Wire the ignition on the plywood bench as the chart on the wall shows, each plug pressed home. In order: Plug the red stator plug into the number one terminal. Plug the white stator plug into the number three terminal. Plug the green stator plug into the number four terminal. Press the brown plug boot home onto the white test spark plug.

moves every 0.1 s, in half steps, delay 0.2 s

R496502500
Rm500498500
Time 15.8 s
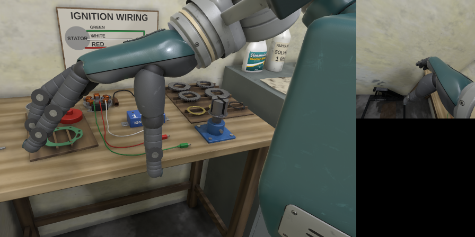C529 R486539299477594473403475496096t515488623i521606624m504606625r487607622l472604602e532474391

Ri498500500m500481499r500489501l500498501
Ri496500500m500456485r500458494l502476507
Ri495500500m502445462r502437467l506446496
Rm502459456r503449447l507439468
Ri498500500m502482469r502477457l505461455
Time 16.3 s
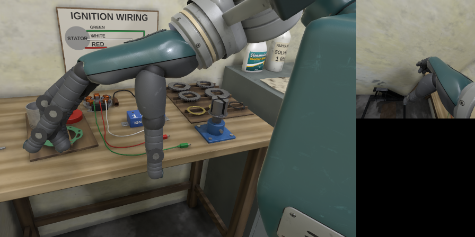C529 R486539299477593473403475496080t515488623i517606624m504561609r488562613l474577609e532474391

Rl501489465
Rm500499494r500500496l500500486
Ri500499500m500500496r500501495l500501493
R497502501503502499500t500506501i500494501l501501496
R496504503505506498500t500511501i500489501
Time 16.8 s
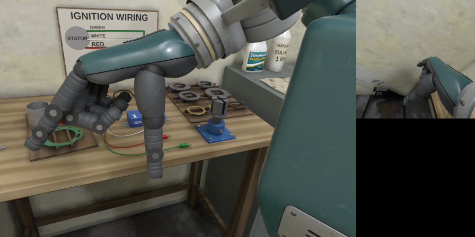C529 R486539299477594473403475496071t515488623i516605624m506543576r490540569l478538562e532474391

R497506512512514497500t500512501i500486501m500500499
R497512525519524493500t500513500i500486500
R499518544523530489500t500513500i500487500
R497524565522534486500t500513500i500487500
R498530583520534485500t500513500i500487500e522480500
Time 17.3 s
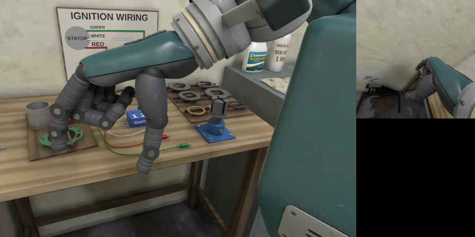C529 R486541304478597488402479507044t515506624i516585625m506543574r490540566l479539559e531468385

R497534594515534487500t500511500i500488500e529492518
R497538598511530487500t500509500i500488500e534506534
R499540599507526490500t500509500i500496500e538518545
R500538600506524492500t500509500i499495500
R499538599506524496500t500503499i500495499
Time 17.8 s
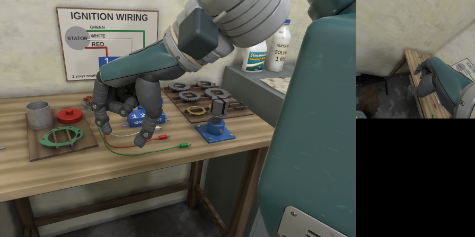C529 R487549328488599503406488532018t515522624i516567625m506543574r490540566l479539559e537468390

R496538600508524497500t501514496i502481495m500500498r500500497l500500498
R499542599508522497500t500503500i500499500m500501500r501500500l500500501e542526542
R501542598510522498500t501509498i501494498m500500499r500500499l500500499
R506542598513522500500t499495502i498509502m500500501r500500501l500500501
R504542597516522499500t499497501
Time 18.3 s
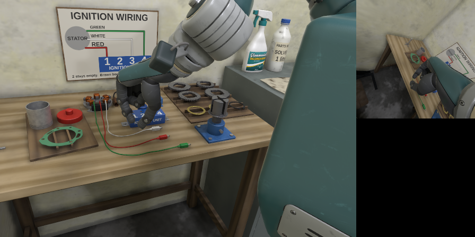C529 R488559354492599511414488549004t516533623i516559624m506544573r490540565l479539559e546476401

R502542597517522497500t499495502m500500501r500500501e524524523
R500546596519524493500e512522517
R499546595522526491500e499528515
R497548594525526485500e490546520
R498548592527528482500e481552517
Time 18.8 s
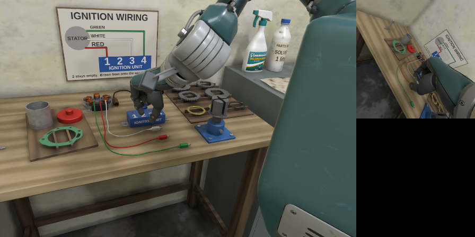C529 R490570379500596527424483563010t515529625i515564625m506544574r490540566l478539559e549483406

R497550585526530475500e472556513
R495548575523530467500e462550504
R494546564518532462500e452540493
R493542552513532460500
R492536536508530461500
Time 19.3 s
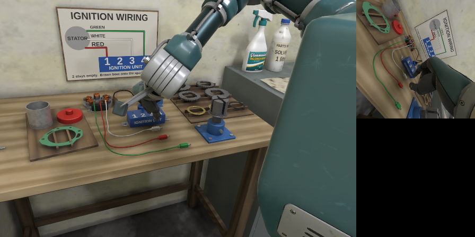C529 R491581400531586541439486578010t515529625i515564625m506544574r490540566l478539559e540495408

R492532525502526463500
R493524514499520470500
R494516508499514479500
R496508505499508488500
hold
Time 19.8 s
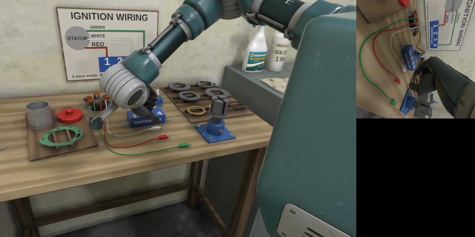C529 R491587406562572533454499589010t515529625i515564625m506544574r490540566l478539559e528502403

R498502499500500500500
R496502498
hold
hold
hold
R497504501
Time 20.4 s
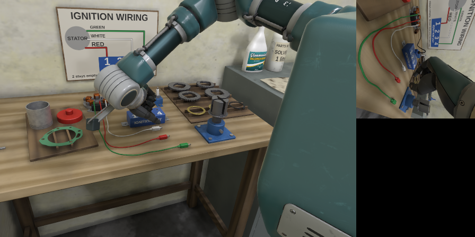C529 R491587406563571532455500589010t515529625i515564625m506544574r490540566l478539559e528503403

R496504503
hold
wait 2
R502510501
R506520501
R512534503
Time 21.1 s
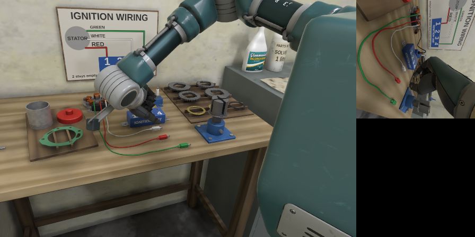C529 R491588407563571532455500589010t515529625i515564625m506544574r490540566l478539559e528503403

R513542504499500497500e504518506
R516548503e502522505
R515548501
R511542501
R505536503
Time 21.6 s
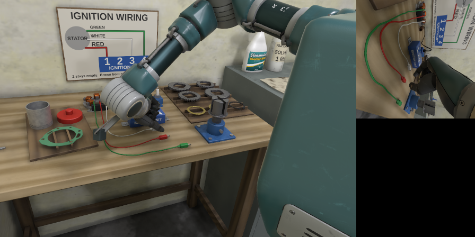C529 R495597407564570531455501589010t515529625i515564625m506544574r490540566l478539559e527509404

R501526503
R500520500
hold
hold
hold
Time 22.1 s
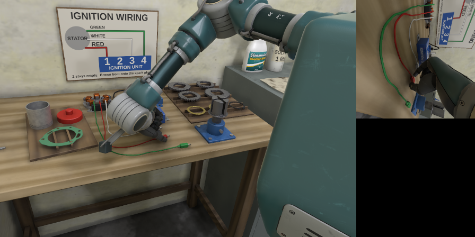C529 R497604408564570531455501589010t515529625i515564625m506544574r490540566l478539559e527513404

Rt500507500i500497501
hold
Ri501496500
Rt501506500i501493500
Rt501505500i501493500
Rt500501499i500496499
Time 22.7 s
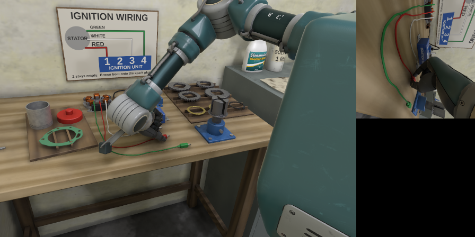C529 R497603408564570531455501589002t515535625i515562626m506544574r490540566l478539559e527513404

Rt501510496i502489496m500500499r500500499l500500499
Rt502520492i503480492m500500497r500500497l501500497
Ri503481492
Rt503521492i504480491m500500497r500500497
Rt502513495i503487495m500500497r500500497l501500498
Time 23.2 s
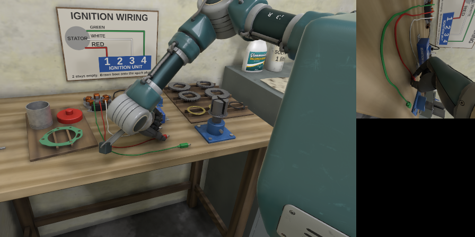C529 R497603408564570532455501589000t515537624i516559626m506544573r490540564l479539558e527513404

Rt502512496i502489496m500500497l501500498
Rt502514495i502486495m500500497r500500497l500500498
Rt502517494i502483494m500500497r500500497l500500498
Rt503519492i503481492m500500497l500500498
Rt503523490i504477490m500500497r500501497l500501498
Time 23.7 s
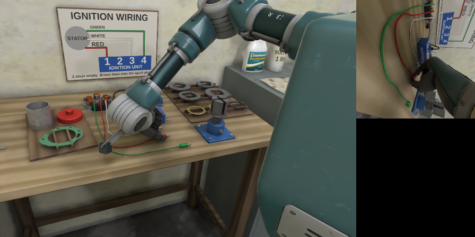C529 R497603408564570532455501589000t515537624i516559626m506544568r490540560l479539554e527513404

R497500501504500502500t503521492i504479492m500500497
R498494499509500509500t502518494i503482493m500500497l500501499
R496488500518498518500t502515495i502484494m500501498r499501499l500501499
R495482502524496525500t504517494i500482493e499488497
R492474503529496532500t504512496i501489496m500501499r499501499l500501499e499484497
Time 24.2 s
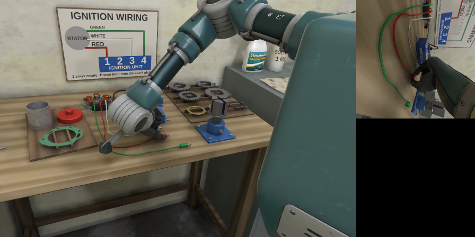C529 R497603408561571534455495589000t514538624i517559626m506544563r490541557l479541552e527512404

R492470507530498539500r500502499e507486503
R490472511527498544500e514492509
R485472517524498547500t502512496i502488496e515492510
R481470520519500549500
R478472523514500549500
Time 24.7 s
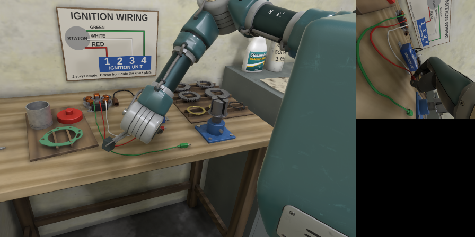C529 R494596410536576554460460583000t515537624i516559626m506545562r490543556l478542551e527510404

R478474527509500551500
R475476528506500552500
R474478530499500553500e551508532
R472480531494500553500e568530539
R473484533491500551500t502513495i502487495e583546544
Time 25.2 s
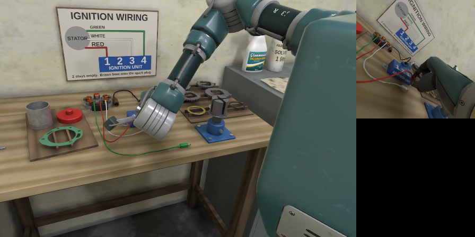C529 R488588417501579561484440578000t515537624i516559626m506545562r490543556l478542551e535510409

R473486533487500549500t502516494i503484494e587552540
R474490532481500549500t502518493i503482493e589550536
R474492530477498549500t503521492i504480492
R477496529471498546500t503523491i504478491
R478502527468498542500t504525489i504475489e583538516
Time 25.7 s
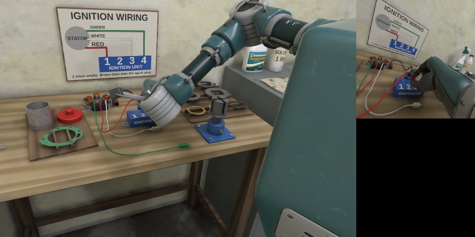C529 R480584425466578552510448585000t515538624i516559625m506545562r490543556l478542551e554521417

R482504524464498538500e582534513
R487508523462498533500
R487510514462496528500e566520505
R490510511465496523500e561518503
R494510508472496516500e548512501
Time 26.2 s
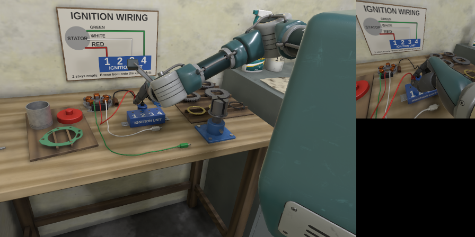C529 R475585430439574529522481596000t514538624i516559626m506545562r490543556l478542551e570528420

R494506504482498509500t504521492i504478491
R496506500t504518493i503480492
R497504501497500501500t503511497i502487496
Rt503511497i502488496
Rt503511496
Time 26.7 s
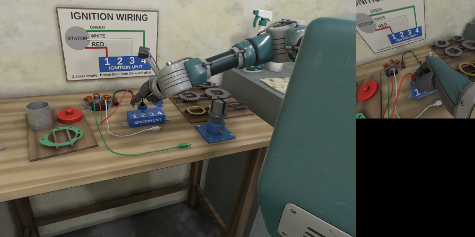C529 R473586431431571515521500598000t515538624i516559626m506545562r490543556l478542551e575529420

hold
hold
hold
R496508498
R496514498
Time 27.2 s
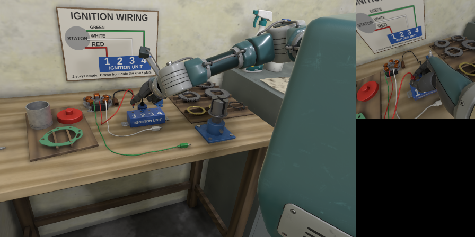C529 R474586431431571515521500598000t516537624i516559626m506545562r490543556l478542551e575529420

R495522496503500499500
R495524496e510522498
R497522496e512524497
R498514499e514518498
R497508501
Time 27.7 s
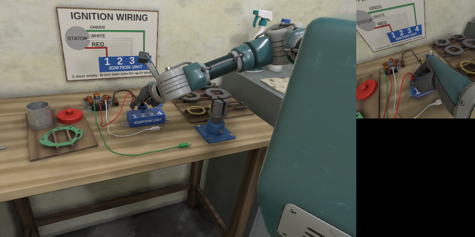C529 R473590430431571515521499598000t516537624i516559626m506545562r490543556l478542551e575533419

Rt501514495i502486495
Rt501517494i503483494
Rt501519493i503481492
Rt502521492i504478491
R496506498503500499500t503530485i506470484m500500501
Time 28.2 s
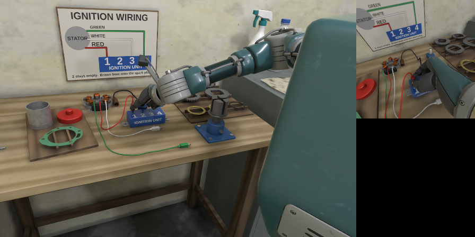C529 R473591431431571516521499598000t516537624i516559626m506545562r490543556l478542551e575534419

R497510496505500498500t504532484i507469483
R497518496508500497500
R496526494511500496500
R496530494511500496500e501530494
R498530495508500497500e505530494
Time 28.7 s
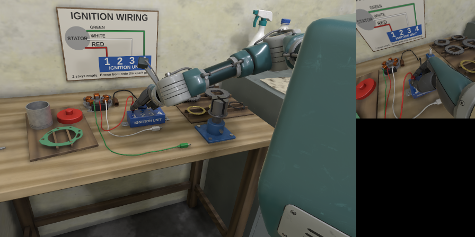C529 R473591430431570519521494598000t516538624i516558625m506545563r490543556l478542551e574536419

R498530495e509524495
hold
Rt500530485i506468483
R497520496
hold
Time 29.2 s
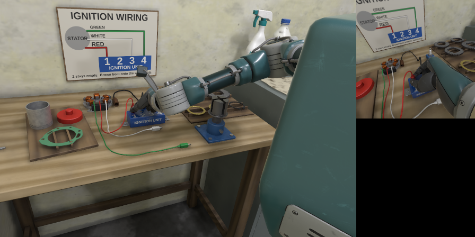C529 R473593430432569523521489597000t518539623i516559625m506545563r490543556l478542551e573540418

R497518496
R498512499495498497500
R497504501490498497500
R497498501489500499500
R497496501491500500500
hold
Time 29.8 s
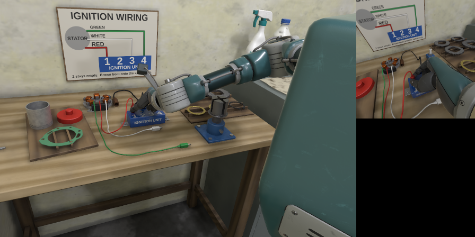C529 R473593430432570520521493598000t517539624i517559625m506545563r490543556l478542551e575539418

Rt499523490i504473488m500500499
R496498498t499515495i503481493r500501499
Rt499513496i502483494
Rt500515494i502482493
Rt501518493i502481492r500499500
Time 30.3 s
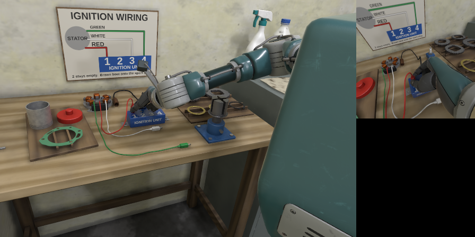C529 R473592430432571518521495598000t515538624i518559626m506545562r490544555l478542551e575539419

Rt501508497i502491497r500499500
Rt501500500i501500500r500501500
Rt500499500i499501500r500501500
Rt500498500i500501500
Rt500498500i500502500
Rt500496500i500503500
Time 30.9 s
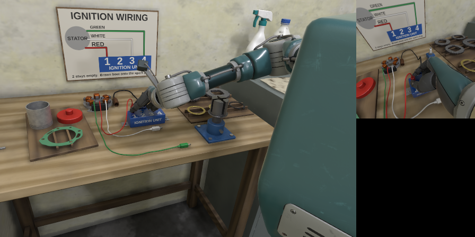C529 R473592430431571518521495598003t515535624i517561626m506545562r490544555l478542551e575538419

R497504501498500499500t500494500i499505499m500499505r500499502l500499504
Ri498502499m500499506r500497506l500499503
Rm500500506r500497507l501498505
Ri499499500m500500506r500499503l500500503
R498502499m500501504r500500502l500501503
Rm500500502r500500502l500500503
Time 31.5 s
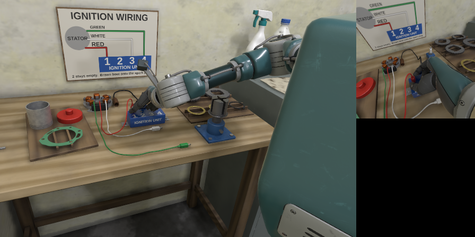C529 R473592430432571517521496598010t515530624i516565625m506544568r490541562l478540555e575538419

Rm500500502l500500502
R498504499r500500502
R504498497r500500502l501499501
R512490494503500499500m500499501r500499502
R520480490510500494500
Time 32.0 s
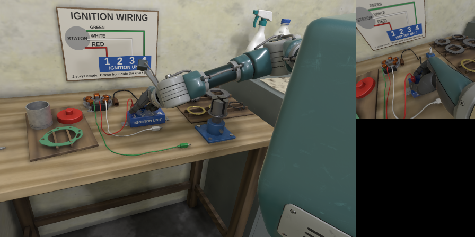C529 R474592430432571517521496598010t515529624i516565625m507544573r490541565l478540559e576538419

R527476486518498486500m500499501
R524476483527496475500
R521482484535496468500e486484502
R516488481538494463500e477484502
R513492482536492457500e475486501
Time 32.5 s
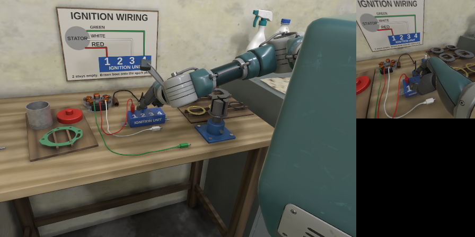C529 R481587427442576529516476596009t515529624i516564625m507543574r490540566l479539559e576536419

R511498483532490453500e475484501
R509502482528488451500e473482500
R507504481526486450500e475478501
R507508481523486449500
R503510484519486447500
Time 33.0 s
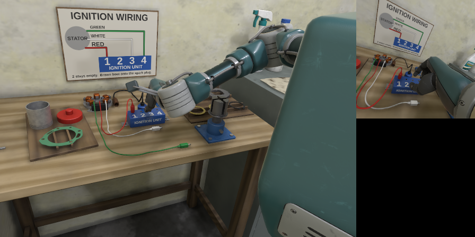C529 R485586423470583547491449585009t515529624i516564625m507543574r490540566l479539559e567532419

R501514485514484447500
R501518485511484445500
R500518487509486444500e472476498
R497520488506486445500e468480493
R496520489502488445500e468478493
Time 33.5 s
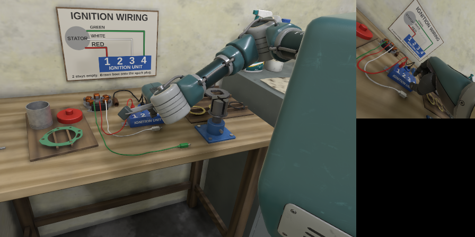C529 R488589420503583556456451575009t515529624i516564625m507543574r490540566l479539559e558528418

R495524491496490445500
R493524492492490443500
R493518497489492448500
R492518498487494454500
R494514499489496463500
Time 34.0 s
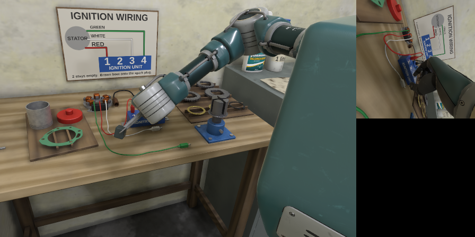C529 R489594418536575555432481571009t515529624i516564625m507543574r490540566l479539559e548524415

R494512499490498475500
R497506501494500486500
hold
R496502498
R496502498
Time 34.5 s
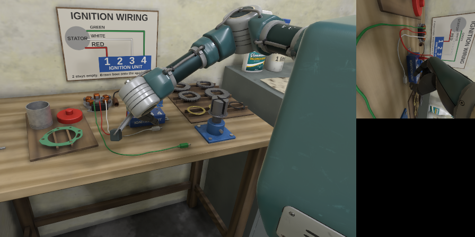C529 R489596418550571550429501570009t515529624i516564625m507543574r490540566l479539559e544523414

hold
R499504502e509492504
R501510503
R500516504
R503524508
R505530509501502498500
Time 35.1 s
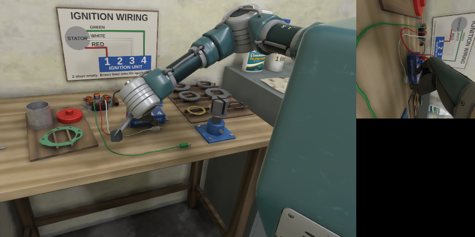C529 R489597418550571550429500570009t515529624i516564625m507543574r490540566l479539559e544523414

R504530506
R499526502
R497520501
R498514499
R497506501
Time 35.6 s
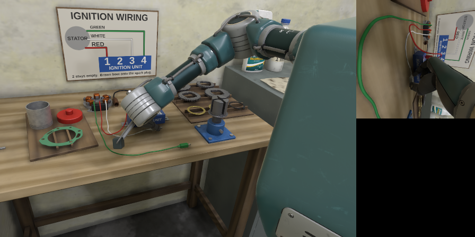C529 R490603419551570550430501571009t515529624i516564625m507543574r490540566l479539559e544527414

hold
Ri499500500
hold
Rt500501500
Rt500505500i500496500
hold
Rt501505500i501495500
Rt501504500i501495500
Rt500504500i500495500
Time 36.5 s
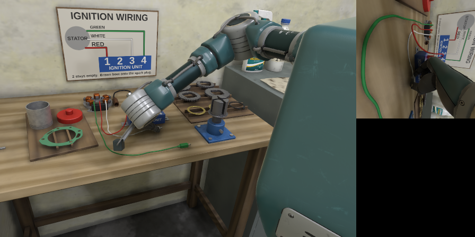C529 R490604419551570550430501571004t515533624i515562626m507543574r490540566l479539559e544527414

Rt501505498i501494498
Rt501514495i502485494m500500497r500501498l500500498
Rt502517493i503483493r500500497
Rt501512496i501490496m500500497l501500497
Ri502491497m500500497r500500497
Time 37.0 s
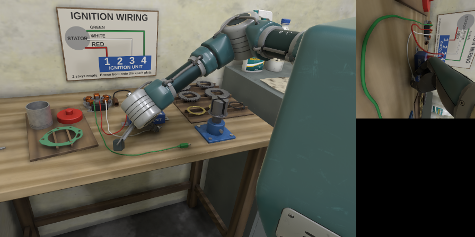C529 R490604419551570550430500571000t515536624i516558625m507543573r490540565l479539558e544527414

Rm500500497r500500497l501501498
Rt502511497m500500497l500500498
Rt503513496i502488496m500500497r500500497l500500498
R498502499499500502500t503517494i502485494m500500497l500500498
R498498499501500507500t504520493i503482493m500500497r499500497l500501498
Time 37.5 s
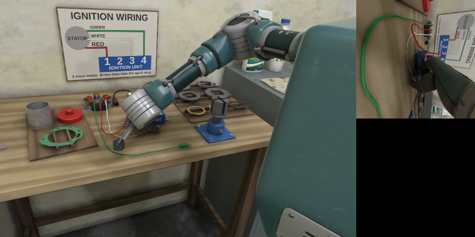C529 R490603419551570550430500571000t514536624i516558625m507543568r491540561l479540555e544527414

R498490499506500514500t504520492i503481492m500500497r499501498l500501498
R499480502510500525500t503512496i501489496l500501498
R501472503513502537500t503510497i500490497m500501498r500501499
R503466508513504546500r500501499l500501499
R502464510511504552500t503512496m500501499e554494517
